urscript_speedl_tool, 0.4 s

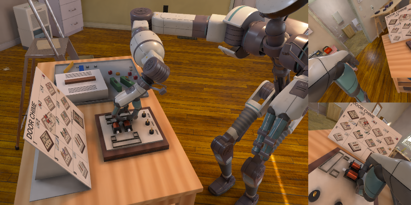R -90 691 852, -8 100 -3, -95 -9 -30, 0, tips 24 44 133, 27 69 136, 9 56 80. L 325 437 494, 0 100 0, 72 0 70, 119, tips 22 14 152, 30 -130 154, 6 -130 154. Base. Camera 732, 3 57 82, 100 -5 0

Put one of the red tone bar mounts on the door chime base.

speedl(in_tool([0.000, 0.000, 0.000, 0.00, 0.00, 0.00]), a=5) # right
rq_move(243) # right
set_thumb([0.000, -0.009, 0.000]) # right
set_index([-0.003, 0.017, 0.000]) # right
set_middle([0.000, -0.003, 0.015]) # right
speedl(in_tool([0.000, 0.000, 0.000, 0.00, 0.00, 0.00]), a=5) # left
rq_move(0) # left
set_thumb([0.000, 0.000, 0.000]) # left
set_index([0.000, 0.000, 0.000]) # left
set_middle([0.000, 0.000, 0.000]) # left
set_base([0.000, 0.000, 0.000])
